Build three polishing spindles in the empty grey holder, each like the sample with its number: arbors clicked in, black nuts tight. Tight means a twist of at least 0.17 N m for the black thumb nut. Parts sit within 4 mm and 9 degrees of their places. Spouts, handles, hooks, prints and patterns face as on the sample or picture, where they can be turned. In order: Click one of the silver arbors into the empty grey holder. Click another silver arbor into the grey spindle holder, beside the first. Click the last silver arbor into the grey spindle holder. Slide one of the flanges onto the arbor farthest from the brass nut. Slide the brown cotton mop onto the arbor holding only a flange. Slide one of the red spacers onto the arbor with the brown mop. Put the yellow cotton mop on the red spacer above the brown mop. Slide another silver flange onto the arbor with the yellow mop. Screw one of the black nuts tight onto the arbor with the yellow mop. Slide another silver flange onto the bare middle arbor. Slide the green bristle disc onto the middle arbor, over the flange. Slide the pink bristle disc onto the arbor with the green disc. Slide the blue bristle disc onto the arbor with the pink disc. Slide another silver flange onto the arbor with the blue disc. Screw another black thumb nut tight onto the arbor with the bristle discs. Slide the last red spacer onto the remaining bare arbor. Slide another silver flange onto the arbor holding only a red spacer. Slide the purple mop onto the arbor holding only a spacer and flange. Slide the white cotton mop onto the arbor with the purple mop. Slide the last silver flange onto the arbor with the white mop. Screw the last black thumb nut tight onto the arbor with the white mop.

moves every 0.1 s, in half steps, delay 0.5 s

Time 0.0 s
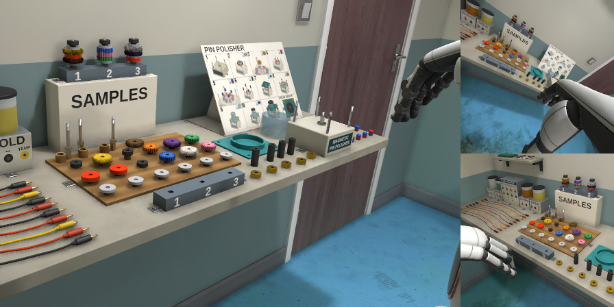C521 R601556457500600501452500587136t521485675i530648677m506649678r482650673l460647646e574473341

hold
B503499500
B511495500
R500500502 B523490500
B534484500
B543480500
B549478500
B554476501
B558474501
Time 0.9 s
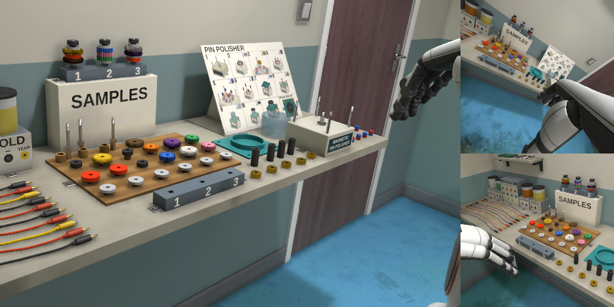C521 R600556462500600501452499588136t521484675i530648677m506649678r482650673l460647646e574473346

B558473500
B556474500
B552477500
B546480500
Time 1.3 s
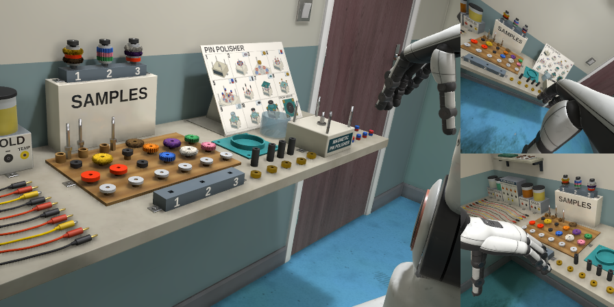C521 R598556485500600501451499587136t521484675i530648677m506649678r482650673l460647646e572473369

B538483500
B527487501
B517492500
hold
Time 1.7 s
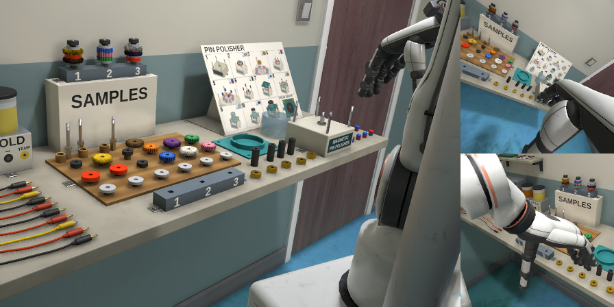C521 R596556513500600500451500587136t521484675i530648677m506649678r482650673l460647646e570473396

hold
hold
hold
hold
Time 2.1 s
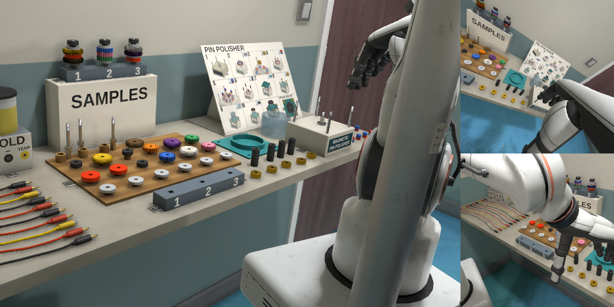C521 R594556527500600500451500587136t521484675i530648677m506649678r482650673l460647646e568473410

hold
hold
hold
R500508500e500508500
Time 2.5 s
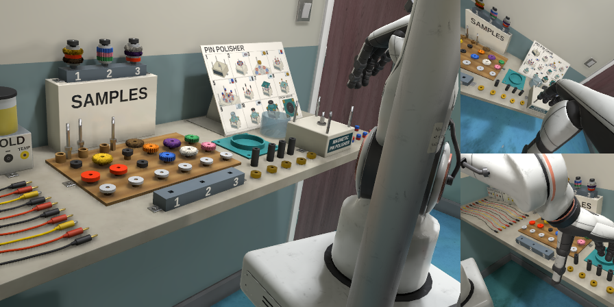C521 R594556526500600501451500587136t521484675i530648677m506649678r482650673l460647646e568473410

R500522500e500522500
R500536498e500536500
R498546498e500542500
R498550500e500542502
R500546500e500540502
R500540498e500540500
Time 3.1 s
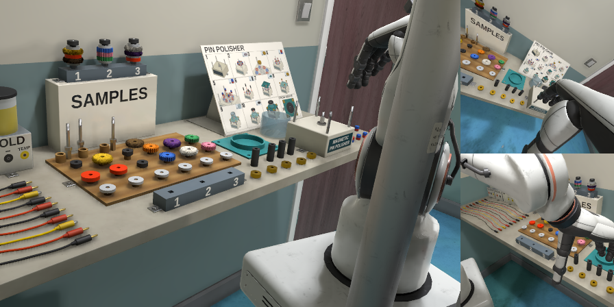C521 R594558527500600501451500587136t521484675i530648677m506649678r482650673l460647646e568475410

R500538498e500540498
R500536500e500540500
R500540500e500542500
R500540500e500542500
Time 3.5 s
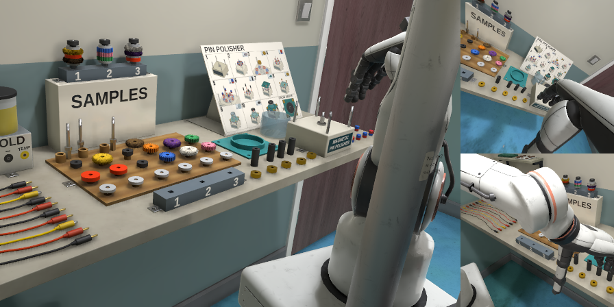C521 R594568527500600500451500587136t521484675i530648677m506649678r482650673l460647646e568484410

R500540498e500542500
R500540498e500540500
R498534500e500540498
R498522500e498538498
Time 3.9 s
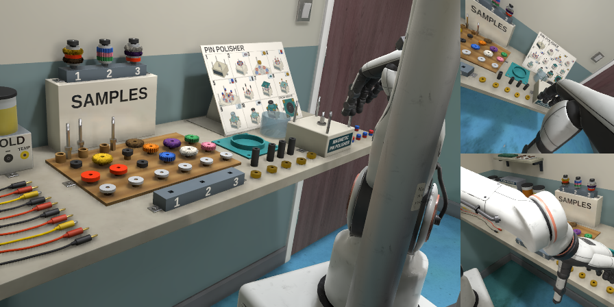C521 R594577527500600501451500587136t521484675i530648677m506649678r482650673l460647646e568493410

hold
R500500498
hold
R500502500
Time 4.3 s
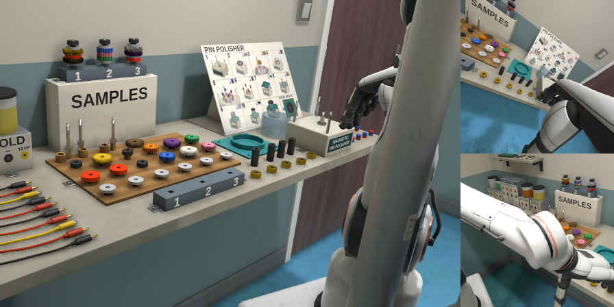C521 R594586526500600501451500587136t521484675i530648677m506649678r482650673l460647646e568502410

hold
hold
Ri498500500m500488500r500497501
Ri496500500m500457491r500465500l501486506
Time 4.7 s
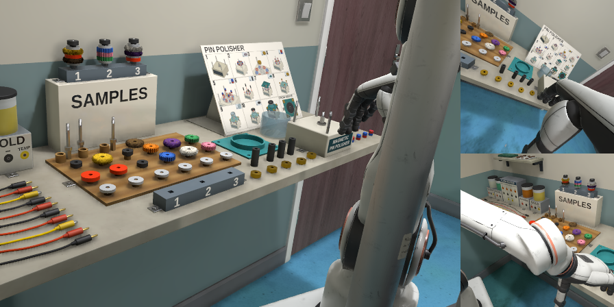C521 R594587526500600501451500587136t521484675i530648677m506649678r482650673l460647646e568504410

Ri493500499m501426462r501423476l505444506
Ri494500499m503432441r503418439l510414476
Rm505462442r503448430l508430440
Rr502485453l504468439
Rm500497487l501497464
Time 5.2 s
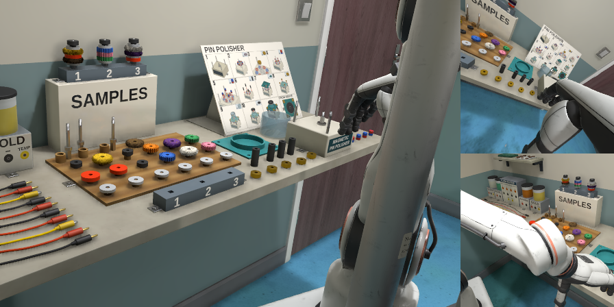C521 R594588527500600501451500587136t521485675i529649677m506641678r482647673l460647646e568504410

Rm500499496r501499495l501500492
Rr501500497l501500497
R492500499500498500500t500505501i500487502r500501495l500501497
R480500498500494498500t500511501i499482502
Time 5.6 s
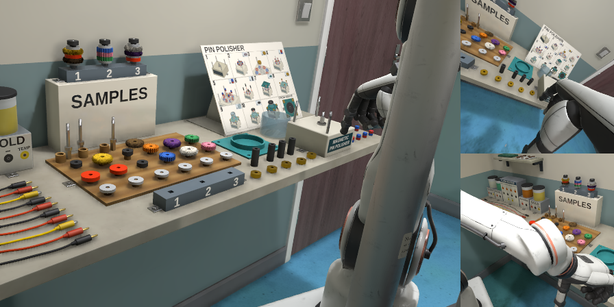C521 R594588527500600501452500587100t521484675i522648676m509563613r485556607l470554607e568504410

R458498496502490496500t500513501i500483501
R432498494504484496500t500513500i500487500
R410498492504478496500t500512500i500487500
R398500493507474495500t500513500i500487500
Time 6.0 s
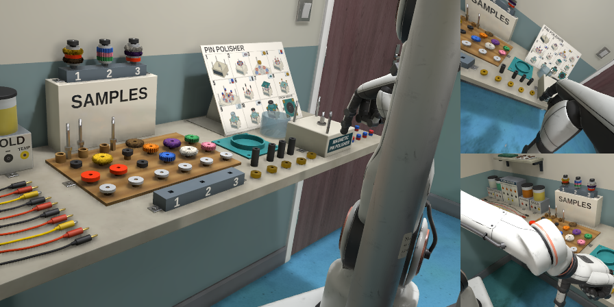C521 R594588527500600501451500587099t521484675i522648676m509562606r486556597l470554587e568504410

R396500493507472495500t500513500i500487495
R394498493506472497500t500512500i500488487
R394498493506472499500t500510499i502488480
R394500491506472499500t500509493i502490484
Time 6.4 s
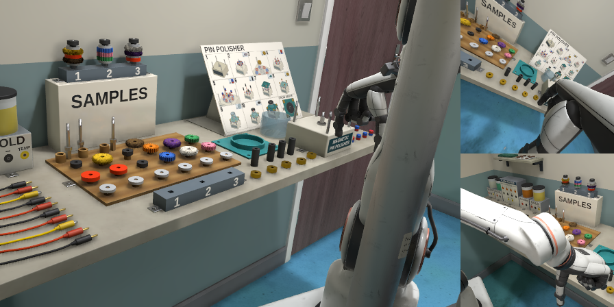C521 R583588526503600503443500582071t522501677i522625678m509562606r486557594l469556585e567505405

R394500491508472499500t500510485i502490492
R396498493508474501500t500508485i501490499
R396498493508472501500t500505489i501489500
R396500493508472501500t501508492i500495500
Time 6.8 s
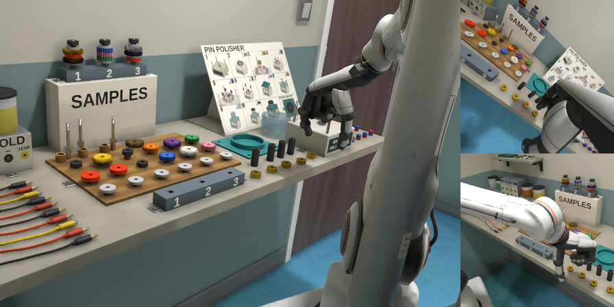C521 R561587525507599508427500569046t522516677i522606668m509562606r486557594l469556585e568505401

R396500491508472501500t502511495i500496500
R396500493508472501500t502510497
R396498493508472501500t501507499
R398498493508474503500
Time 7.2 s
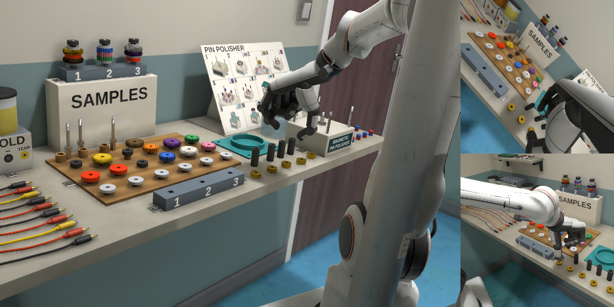C521 R537587524508599514415499552027t522529661i524593657m509562606r486557594l469556585e570505402

R396500491510472503500t500502499
R396500493510472503500t500503500
R398498493508472505500t500503500
R398500495508472505500t501500500i500497499
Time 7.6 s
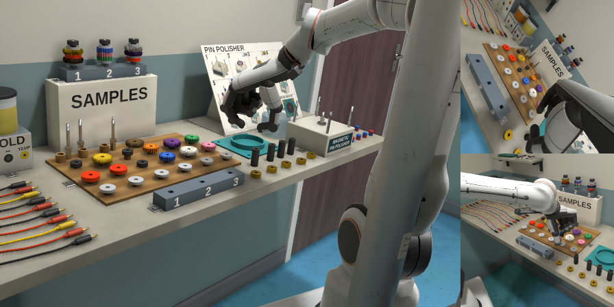C521 R515587524506598521406499533014t524540655i525588657m509561605r486557594l469556585e571504407

R398500495510472505500t501504498i501494497m500500497r500501497l501500498
R398500493510472505500t500501499i500498499m500501500r500501500l501500500
R400498493508472505500t500501500i500501500r500500501
R398498493508472505500
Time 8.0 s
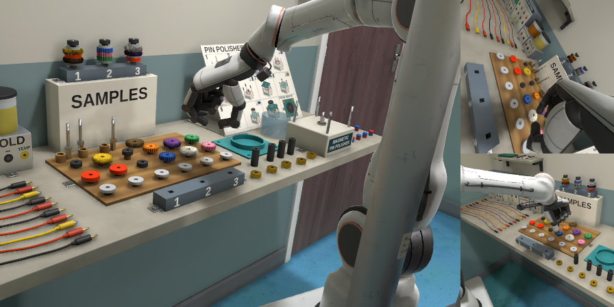C521 R492587523502596528401498513010t524544655i525588657m509561605r486557594l469556585e568504416

R398500495508472505500i500501501m500500501
R402500495507472507500
R400498495507470507500
R400498495507472507500
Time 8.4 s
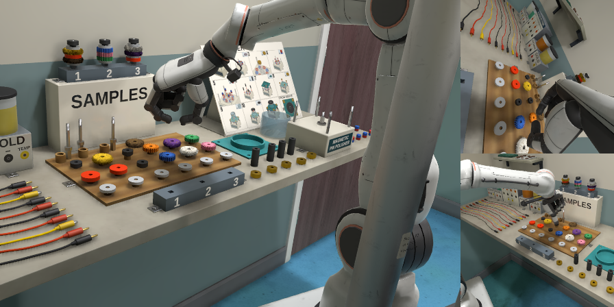C521 R469587522495594534400497492006t525546654i525585656m509562604r486557593l470556584e560506425

R400500495507472509500
R398500495507472509500
R404498496507474509500
R412498496505476508500
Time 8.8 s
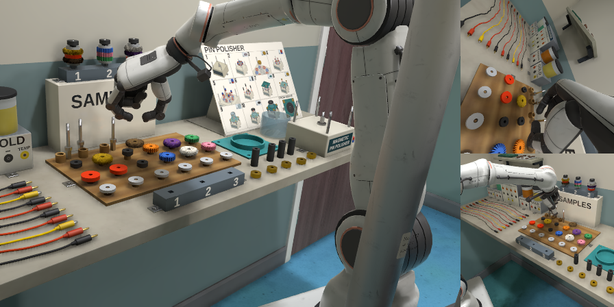C521 R446587521486592537404497471007t525546654i525587657m509562605r486557594l470556585e549510435

R432502498505480507500
R466512501504488504500
R488514501
hold
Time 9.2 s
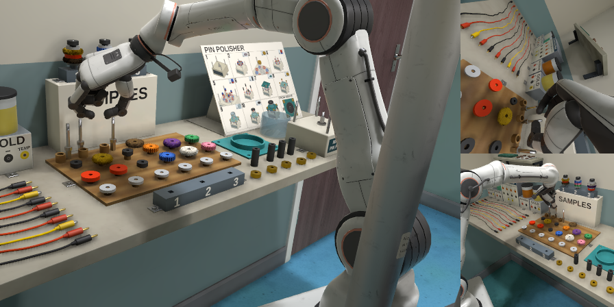C521 R423587520475589537413496452007t525546654i525587657m509562605r486557594l470556585e536517445

hold
R504498500500500502500
hold
hold
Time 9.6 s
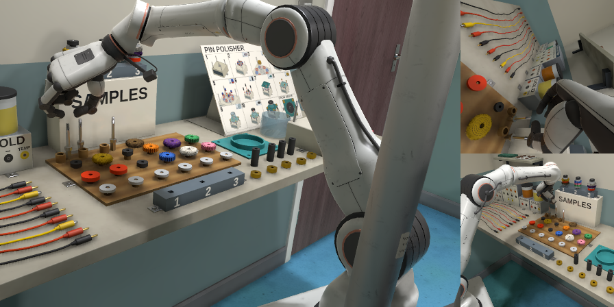C521 R410589520469588537419496441007t525546654i525587657m509562605r486557594l470556585e529523449

hold
hold
R504494498
hold
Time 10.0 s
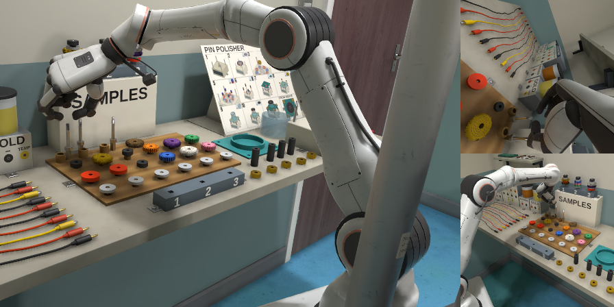C521 R410590520468587537419495441007t525546654i525587657m509562605r486557594l470556585e530523449

R504496498
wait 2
R500508500
R498520502
R498532502
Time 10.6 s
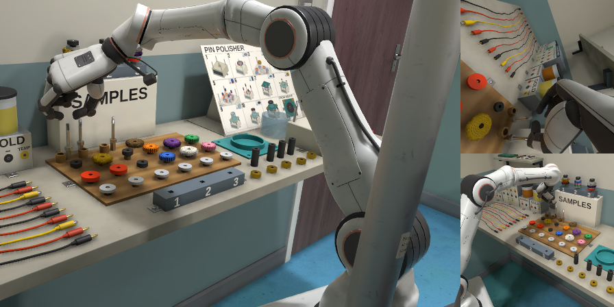C521 R410589520468587537419495441007t525546654i525587657m509562605r486557594l470556585e530523449

R500534502
R502530500
R502522498
R504512498
hold
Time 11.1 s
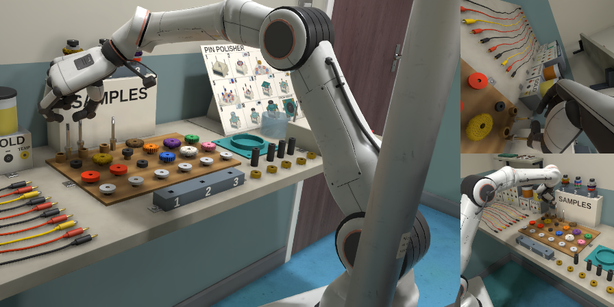C521 R409593520468587536419495441007t525546654i525587657m509562605r486557594l470556585e529524450

hold
hold
Rt500503501i500497500
Rt500505500i501495500
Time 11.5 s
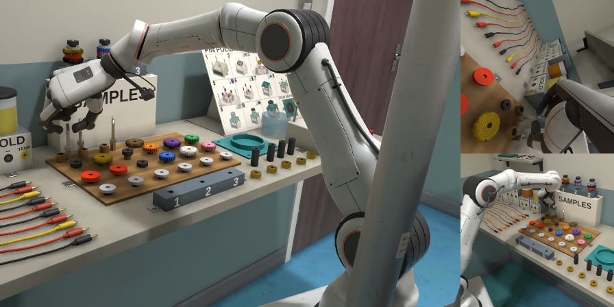C521 R409599520468587536419495441007t525546654i525587657m509562605r486557594l470556585e528524451

Ri501495500
Rt500504500i501494500
Ri500495500
Rt500503500i500494500
Rt499504500i500494500
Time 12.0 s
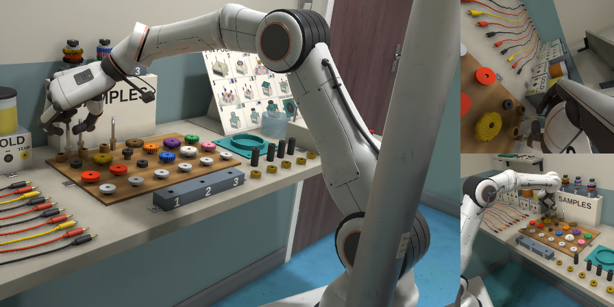C521 R409599520468587537419495441005t525547655i525586657m509562605r486557594l470556585e528524451

Rt500501499i500498498r500500499
Rt501503497i501496496m500500497r500501497l500500497
Rt501506496i501494495m500499495r500500496l501500496
R502496500r500500496
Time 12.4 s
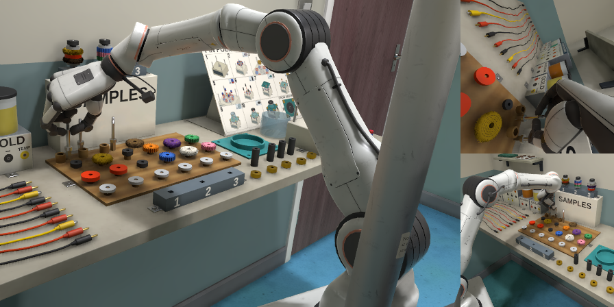C521 R409599520468587536419495441000t525552655i526579657m509562605r486557594l470556585e528524451

R502484500i501494498m500500495r500500496l501501496
R504470498m500500495r500500496
R513450493r500501496l501501497
R525440484m500500496r500501496l500501497
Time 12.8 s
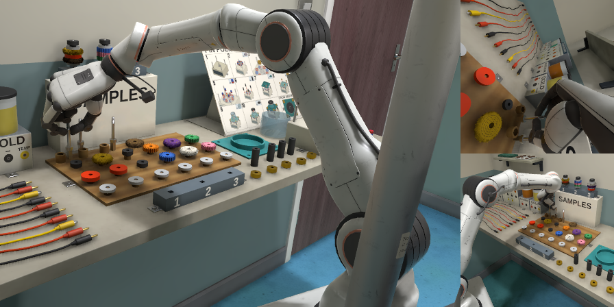C521 R409599520468587536419495441000t525552654i526577656m509562604r486557592l470556583e528524451

R551456468m500500496r500501496l500501497
R576482452
R589496446m500501496r499501496l500501497
R591498446
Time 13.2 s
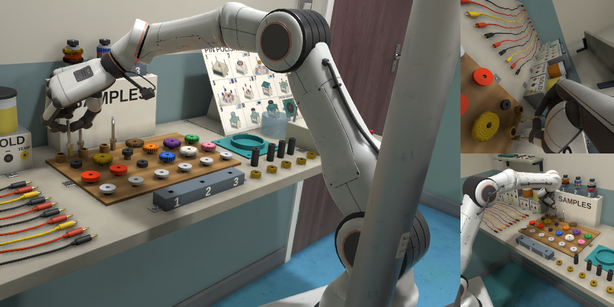C521 R410595520468587536419495441000t524553654i526577657m509561597r486557587l470557579e530523449

R591500446
R591502444m500502498r500502499l500501499
R593502444498502498500
R593500444
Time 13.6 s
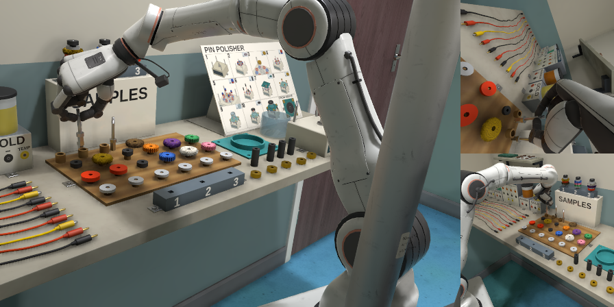C521 R421588512467587537419495441000t524553654i526577657m509561593r486558583l470558575e542513439

R591500444
R589500444
R589502446
R589502448
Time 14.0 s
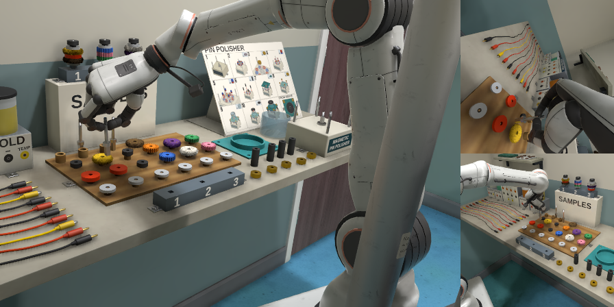C521 R440589500467587537419494441000t524553654i526577657m509564589r486560580l469559573e557506425

R585502449
R570504456
R545512472
R519520492
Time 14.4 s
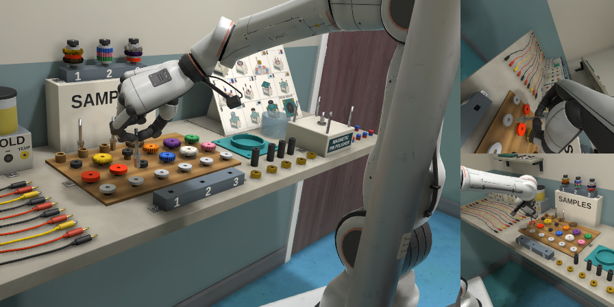C521 R460589487467586538419494442000t524553654i526577657m509564589r486560580l469560573e572504409

R506516501
hold
hold
hold
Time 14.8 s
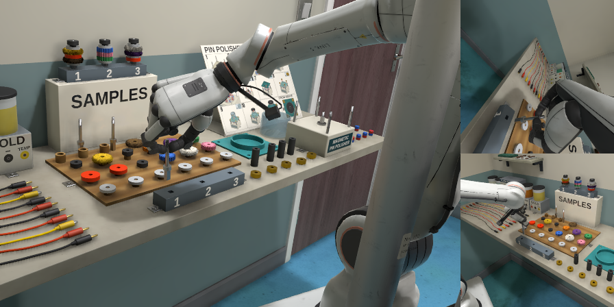C521 R476589477467586538419494442000t524553654i526577657m509564589r486560580l469560573e582507396

hold
R500500500
hold
hold
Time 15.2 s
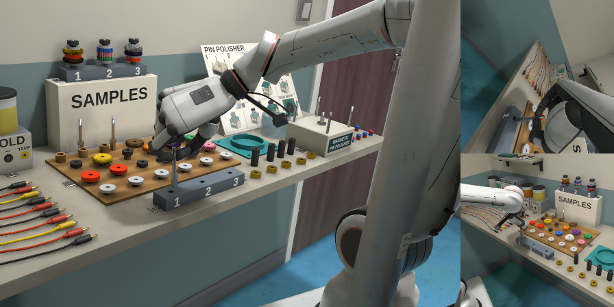C521 R477592476468587537419495442000t524553654i526577657m509564589r486560580l469560573e581506397

hold
R502504500498504504500
R502506500493506509500
R502508498495504510500
R500508500497504508500
R500508500
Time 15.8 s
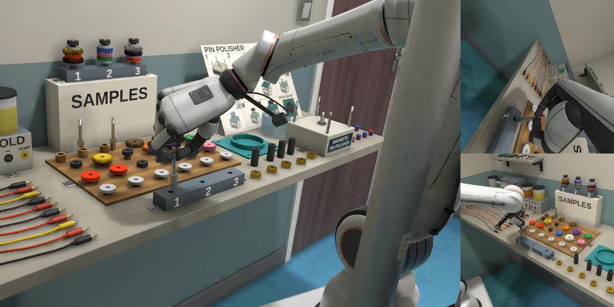C521 R477592476468587537419495442000t524553654i526577657m509564589r486560580l469560573e581506397

R502508500
R502506500
R502504500
hold
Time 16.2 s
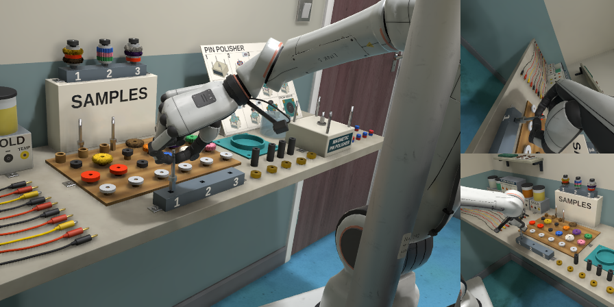C521 R477594476464586535417488445000t524553654i526577657m509564589r486560580l469560573e581507396

hold
R500500500
hold
Rt502508497i502492495m500500501
